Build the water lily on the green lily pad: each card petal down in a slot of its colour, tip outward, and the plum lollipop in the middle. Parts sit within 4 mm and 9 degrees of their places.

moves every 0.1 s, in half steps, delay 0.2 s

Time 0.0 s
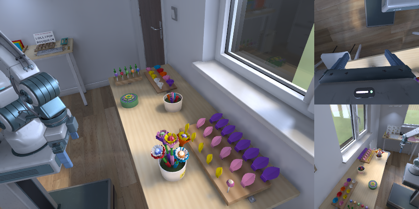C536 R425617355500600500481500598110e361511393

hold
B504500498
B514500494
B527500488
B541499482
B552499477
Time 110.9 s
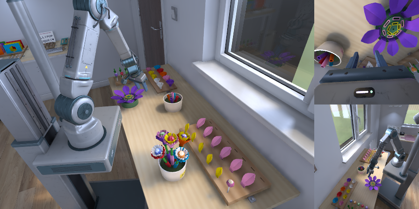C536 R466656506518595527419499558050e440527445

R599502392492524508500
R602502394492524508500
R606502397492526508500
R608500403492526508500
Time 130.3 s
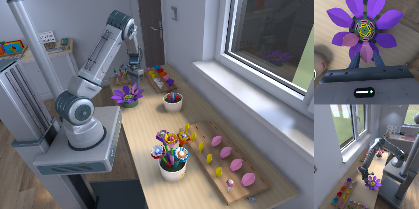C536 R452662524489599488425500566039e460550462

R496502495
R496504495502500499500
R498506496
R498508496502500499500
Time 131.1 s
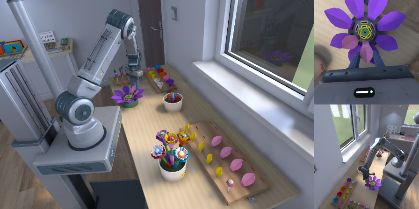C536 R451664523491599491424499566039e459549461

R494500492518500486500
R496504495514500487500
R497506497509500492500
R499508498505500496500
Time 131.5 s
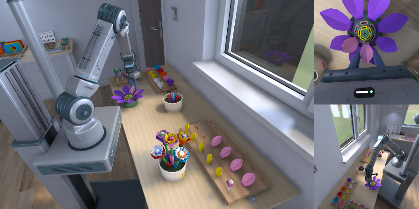C536 R449664522502600504424499565039e453542458

R499508498
hold
hold
hold
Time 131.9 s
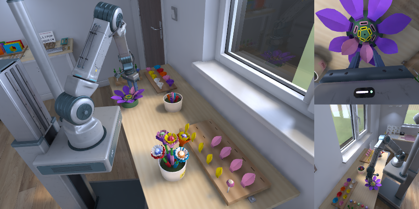C536 R449665521504600507424499565039e450541459

R502500499500500500506
hold
hold
hold
R500498500
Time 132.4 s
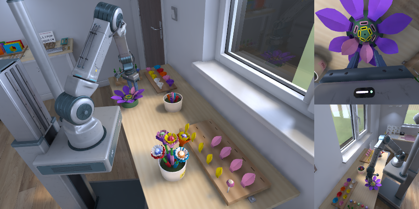C536 R449665521504600507424499565045e450541459

R500496500
R500490500
R500480500
R500472500
R500464500
R501462497
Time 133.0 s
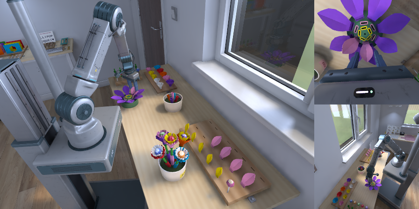C536 R449663521504600507424499565045e450540458

R502468495
R514478483500502500500
R531490467500506500500
R555498441500508500500
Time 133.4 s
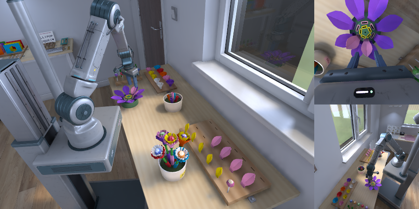C536 R449656521505600507424499565045e449536454

R575500417498510501500
R589500403498512501500
R593500398498514501500
R594502396500514500500
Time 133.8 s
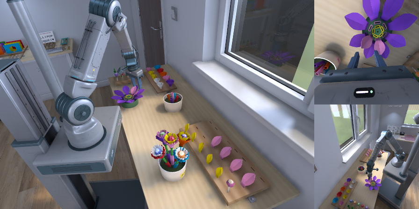C536 R457655512505600507427499568045e452532446

R594502396500514500500
R596502395498512501500
R594502396498512501500
R594502396498514501500
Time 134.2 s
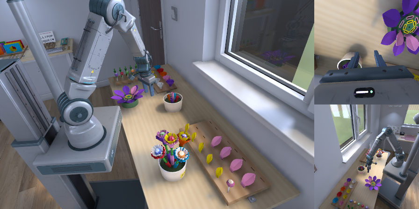C536 R479655489505600506435499576045e458529432

R594500396498514501500
R597500397498514501500
R597502397500512500500e535510435
R594502396500512500500e535514435
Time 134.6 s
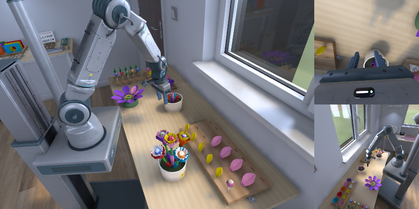C536 R499656467505600504442499582045e464529419

R594502396498514501500e534518437
R595502398497514499500
R597502397497514499500
R594502396500512500500
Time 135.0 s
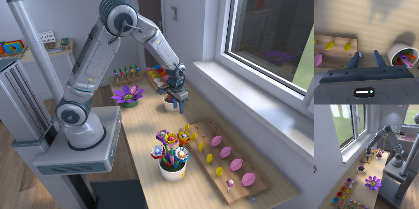C536 R519656446504600504450499587045e472531406

R594502396500512500500
R591504399500514500500
R588510407498512501500
R575518422498510501500
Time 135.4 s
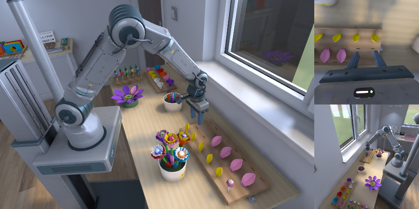C536 R539656424505600503458499591045e479537394

R555524441499508498500
R534526463499506498500
R517524484
R506522498
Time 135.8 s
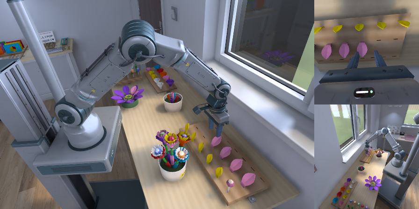C536 R554659409504600502465499594045e486546386

R501516502
R500510500
hold
R500502500
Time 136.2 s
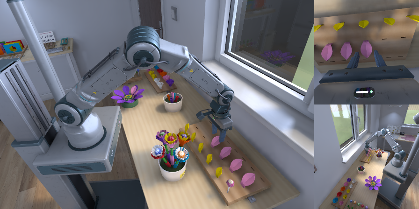C536 R557664406504600502467500594045e489550386

hold
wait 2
R499502498
R499506498
R499514498
